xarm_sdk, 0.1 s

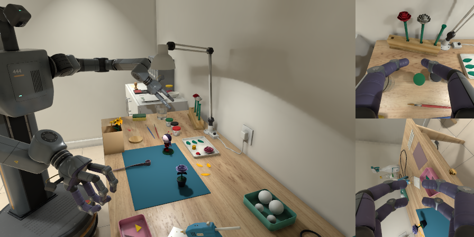R 854 -282 132, 86 2 -50, -50 -2 -86, 29, tips 22 -24 156, 22 24 156, -22 25 157, -22 -25 156. L 587 589 169, 51 46 -73, 67 -74 0, 27, tips 23 23 176, 22 -23 176, -22 -101 170, -22 100 170. Camera 1266 -674 599, -41 84 -36, 90 44 1
right.set_servo_cartesian([854.2, -282.1, 131.8, -120.2, -0.2, -88.7])
right.set_gripper_position(165)
right.move_thumb(22.1, -24.3, 156.2)
right.move_index(22.1, 24.2, 156.3)
right.move_middle(-22.1, 25.1, 156.5)
right.move_ring(-22.1, -25.0, 156.1)
left.set_servo_cartesian([586.8, 589.3, 168.7, 179.8, -43.4, 42.4])
left.set_gripper_position(154)
left.move_thumb(22.5, 23.4, 175.8)
left.move_index(22.1, -23.2, 175.9)
left.move_middle(-22.1, -100.5, 170.4)
left.move_ring(-22.1, 100.1, 170.3)

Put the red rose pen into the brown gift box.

right.set_servo_cartesian([854.6, -282.6, 131.2, -120.2, -0.2, -88.7])
right.move_thumb(22.1, -24.4, 156.2)
right.move_index(22.1, 24.1, 156.4)
right.move_middle(-22.1, 25.6, 156.7)
right.move_ring(-22.1, -25.4, 156.0)
left.set_servo_cartesian([600.6, 637.6, 162.6, 179.8, -43.9, 37.0])
left.move_thumb(22.5, 23.8, 175.0)
left.move_index(22.1, -23.1, 175.9)
left.move_ring(-22.1, 100.0, 170.5)
